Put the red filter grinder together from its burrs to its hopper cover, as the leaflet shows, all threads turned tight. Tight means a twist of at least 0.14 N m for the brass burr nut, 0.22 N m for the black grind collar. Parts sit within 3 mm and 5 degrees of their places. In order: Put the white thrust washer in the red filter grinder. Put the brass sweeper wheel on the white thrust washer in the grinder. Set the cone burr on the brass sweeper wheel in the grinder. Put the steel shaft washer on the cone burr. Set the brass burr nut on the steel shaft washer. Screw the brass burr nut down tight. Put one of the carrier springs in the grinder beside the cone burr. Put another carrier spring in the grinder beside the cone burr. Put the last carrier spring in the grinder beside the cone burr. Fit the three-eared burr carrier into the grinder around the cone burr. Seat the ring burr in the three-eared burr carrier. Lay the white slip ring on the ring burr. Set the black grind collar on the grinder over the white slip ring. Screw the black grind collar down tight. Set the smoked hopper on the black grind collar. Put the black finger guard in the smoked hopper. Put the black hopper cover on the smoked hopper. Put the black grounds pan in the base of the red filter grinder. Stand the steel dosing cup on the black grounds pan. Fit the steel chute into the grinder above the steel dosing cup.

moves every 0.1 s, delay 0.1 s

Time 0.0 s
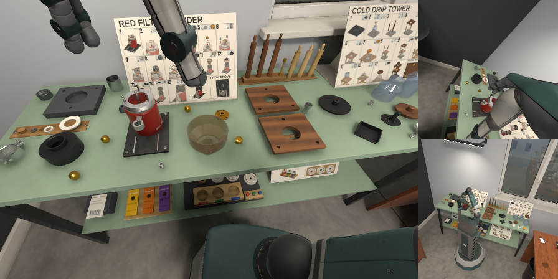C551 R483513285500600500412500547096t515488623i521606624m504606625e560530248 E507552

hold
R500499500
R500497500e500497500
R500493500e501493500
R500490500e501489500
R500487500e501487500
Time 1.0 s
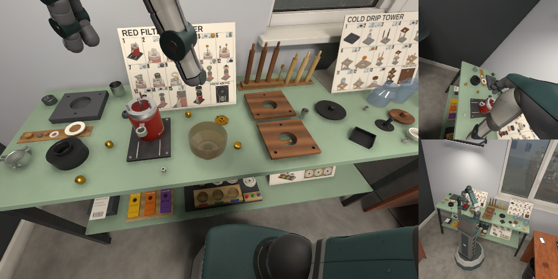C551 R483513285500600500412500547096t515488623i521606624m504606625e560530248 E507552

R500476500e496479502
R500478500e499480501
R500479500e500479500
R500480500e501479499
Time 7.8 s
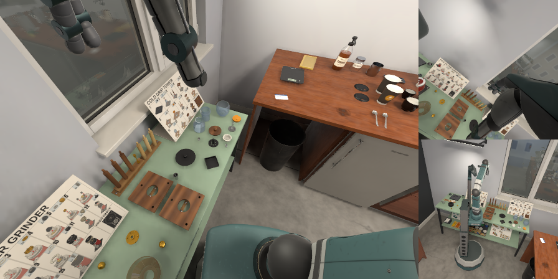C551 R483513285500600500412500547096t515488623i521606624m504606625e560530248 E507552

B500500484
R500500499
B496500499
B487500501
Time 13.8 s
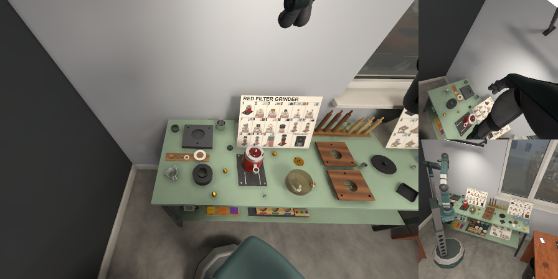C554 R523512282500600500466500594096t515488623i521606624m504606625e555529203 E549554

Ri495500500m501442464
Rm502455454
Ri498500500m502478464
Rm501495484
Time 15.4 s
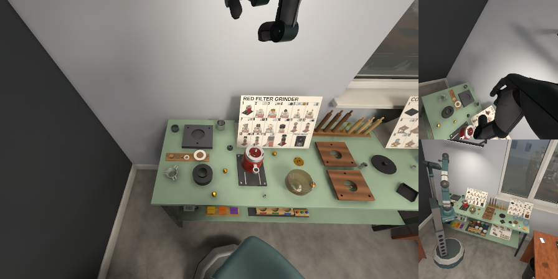C554 R509522306500600499461501592031t516515608i516578608m506544574e550527219 E549554

R480538533501499501500t500502499i500498500
R480539533501499500500t500504499i500495499m500500499
R480540533501499500500t500500499i499500500m500499500
R480540532501499500500i500501500
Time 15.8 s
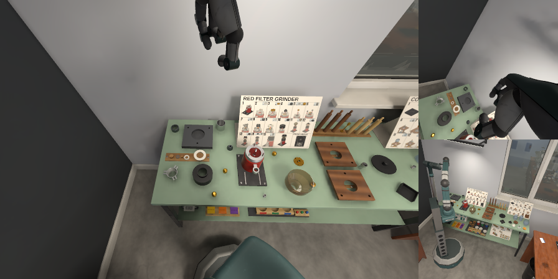C554 R500538320500600499459500591025t516519607i517573607m506544574e548528223 E549554

R481540531501499500500t500499500
R481541531501499500500
R481541530
R481542530500499500500
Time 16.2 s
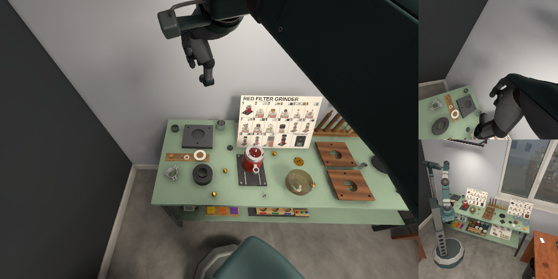C554 R492556334500600500458500591026t516518607i516575607m506543574e544529232 E549554

R482542529
R482542529
R482543528501499501500
R482544528
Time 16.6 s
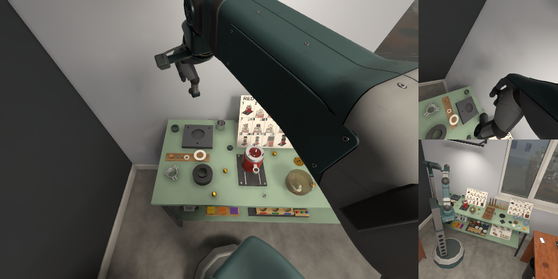C554 R484574347500600499457501590026t516518607i516575607m506543574e538531242 E549554

R483544527
R484545525
R485546523501499500500
R487548520
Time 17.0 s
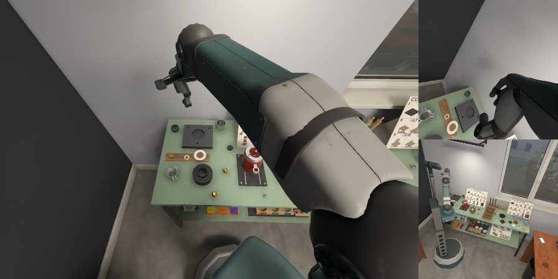C554 R476594358500600499456501590026t516518607i516575607m506543574e533537254 E549554

R489550518
R491551515
R492552513
R493552511
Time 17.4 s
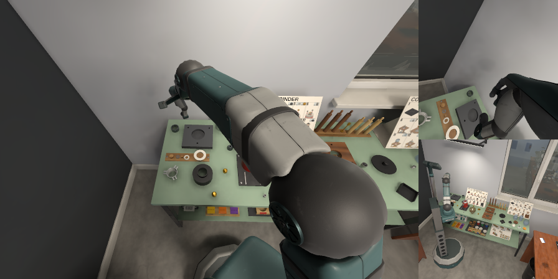C554 R472615366500600499455501589026t516518607i516575607m506543574e527544264 E549554

R494553509
R495553508501500500500
R495553508
R496553506
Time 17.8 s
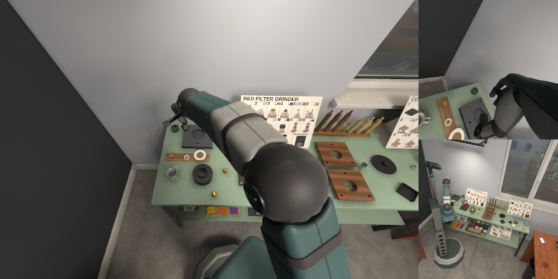C554 R469639370500600500455500589026t516518607i516575607m506543574e523552272 E549554

R497554505
R497554504
R498554504
R498553503501500500500
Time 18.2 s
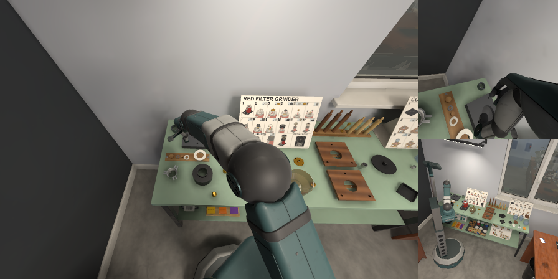C554 R467662373500600500455500589026t516518607i516575607m506543574e519562280 E549554

R499553503
R499554502
R499554501
R499552501
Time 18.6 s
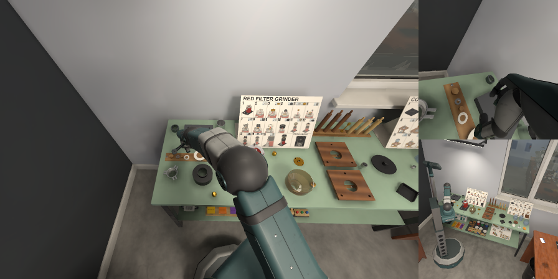C554 R467686374500600500455500589026t516518607i516575607m506543574e515576288 E549554

R500546500
R500536500
R500524500
R500510500
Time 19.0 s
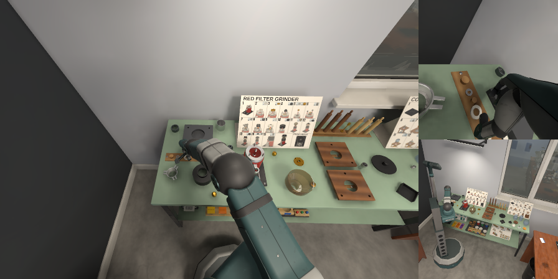C554 R466704374500600500455500589026t516518607i516575607m506543574e512590292 E549554

R501502499500500500500
hold
hold
R501507499t500501500i500499500
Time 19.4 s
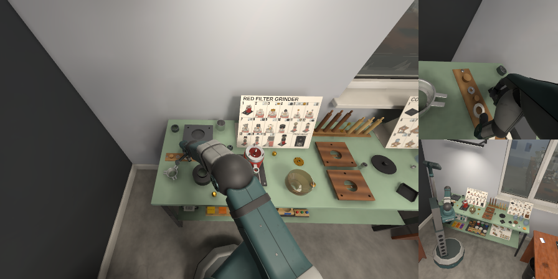C554 R467706374500600500455500589026t516518607i516575607m506543574e512593293 E549554

R502514497t500504499i500497499m500500498
R502517497t500501500i500499500m500501500
R501515498t500503499i500497499m500500498
R501509499t500499500i500500501m500500501
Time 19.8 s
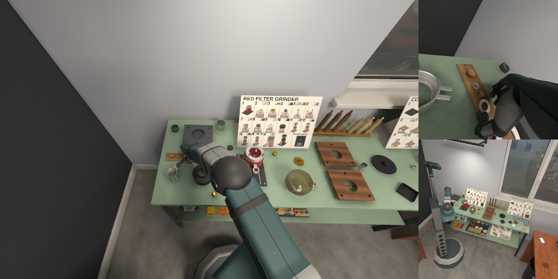C554 R467712373500600500455500589023t516521606i517573607m506543573e512596294 E549554

Rt500501500i500498500m501500500
Rt501499501i500501501m500500501
Rt501503500i501495500
Rt501505500
hold
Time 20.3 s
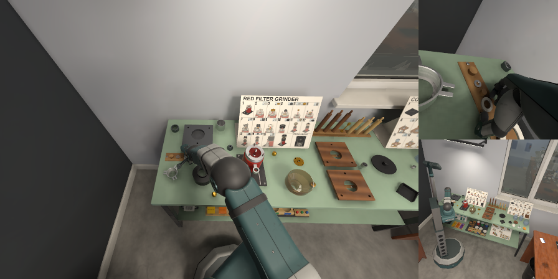C554 R467713373500600500455500589022t516521607i517572607m506543574e512598294 E549554

Ri500495500
Rt500502500
Ri500498500
Rt500499499
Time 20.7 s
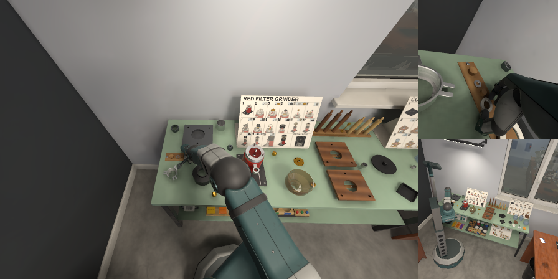C554 R467713373500600500455500589014t517526607i517566608m506543574e512597294 E549554

Rt500501499i500498499m500500497
hold
Rt501503499i501496499m500500497
Rt500503499m500500497
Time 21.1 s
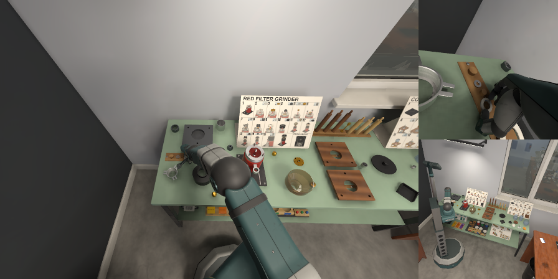C554 R467713373500600500455500589014t517525606i517566607m506543572e512597294 E549554

Rm500500497
Rm500500497
R500498499m500500497
R502488499
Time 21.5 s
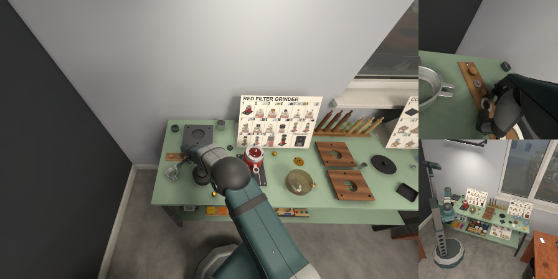C554 R467713373500600500455500589013t517526607i518566608m506543568e512597294 E549554

R507475499m500501498
R520467498500502500500
R534466496500505500500
R542468494500506500500
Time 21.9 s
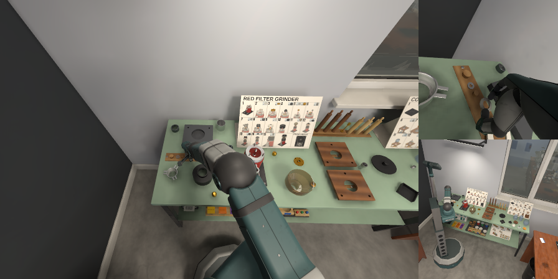C554 R472704372500600500456500590013t517527606i518566608m506544566e514588293 E549554

R546471494499507500500
R548473494499508500500
R549475494499508500500
R550476494500508499500
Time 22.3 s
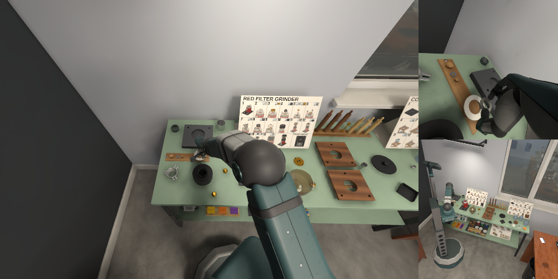C554 R490691369500600500466500594014t517527606i518566608m506544565e524572289 E549554

R551477493500508499500
R552479493499508499500
R552479494499509500500
R552480494500510500500
